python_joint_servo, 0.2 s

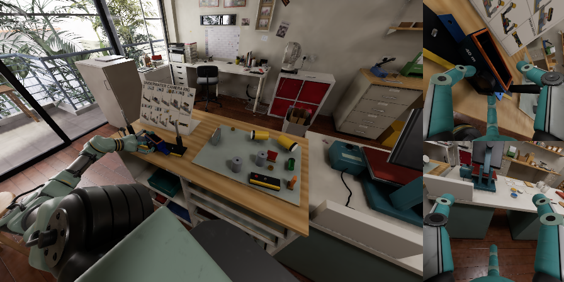R joints 137 53 106 124 47 130 58, 271 -544 203, 95 10 -29, 2 -97 -26, 142, tips 0 -82 147, 71 41 147, -71 41 147. L joints 134 133 -124 85 -86 52 -71, 295 707 71, 87 5 -49, 50 1 87, 76, tips 0 54 147, 35 -24 145, -33 -24 145. Torso joints 413. Base. Head 42 41. Camera 85 55 596, 56 50 -66, 67 -75 0
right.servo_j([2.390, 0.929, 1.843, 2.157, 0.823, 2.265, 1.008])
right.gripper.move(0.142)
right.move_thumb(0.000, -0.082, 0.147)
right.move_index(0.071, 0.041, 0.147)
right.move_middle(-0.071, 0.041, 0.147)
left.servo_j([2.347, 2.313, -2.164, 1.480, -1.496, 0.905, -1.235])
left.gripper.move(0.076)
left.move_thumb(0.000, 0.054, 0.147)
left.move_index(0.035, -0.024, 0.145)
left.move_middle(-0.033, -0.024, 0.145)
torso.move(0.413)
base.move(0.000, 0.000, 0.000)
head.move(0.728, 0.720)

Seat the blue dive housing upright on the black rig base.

right.servo_j([2.391, 0.928, 1.842, 2.159, 0.823, 2.265, 1.007])
left.servo_j([2.347, 2.315, -2.168, 1.476, -1.497, 0.907, -1.237])
left.gripper.move(0.062)
left.move_index(0.021, -0.031, 0.142)
left.move_middle(-0.020, -0.031, 0.142)
